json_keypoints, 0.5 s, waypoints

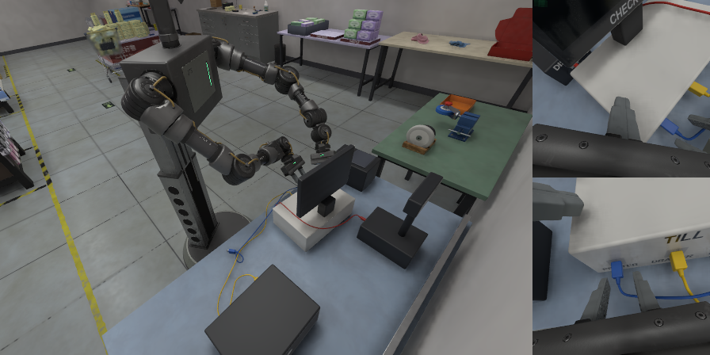R 555 -7 67, 59 -32 -74, -54 -84 -6, 36. L 657 -30 126, 21 -69 -69, -93 7 -36, 0. Base. Camera 614 -863 871, -20 72 -67, 97 22 -6
{"right": {"points": [483.5, 31.8, 155.8, 569.6, 16.4, 69.1, 539.7, -30.4, 65.6]}, "left": {"points": [631.7, 52.5, 208.5, 648.2, -29.7, 122.0, 666.7, -31.2, 129.3]}, "base": [0.0, 0.0, 0.000]}

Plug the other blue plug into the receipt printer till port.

{"right": {"points": [349.0, -161.7, 206.3, 423.2, -122.2, 116.3, 407.7, -172.6, 98.6]}, "left": {"points": [605.3, 73.3, 271.9, 600.3, -10.2, 181.5, 651.3, -18.1, 203.3]}, "base": [-0.2, 0.0, 0.000]}
